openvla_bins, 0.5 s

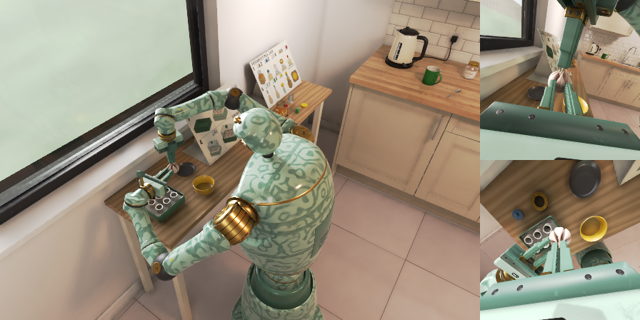R -289 -1 1480, -1 76 65, 81 -38 45, 4. L -304 51 1488, 49 -55 68, 87 32 -37, 18. Base. Camera 1983, 0 -75 -66

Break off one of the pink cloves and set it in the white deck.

128 128 128 128 128 128 0 123 131 121 128 128 128 27 128 128 128
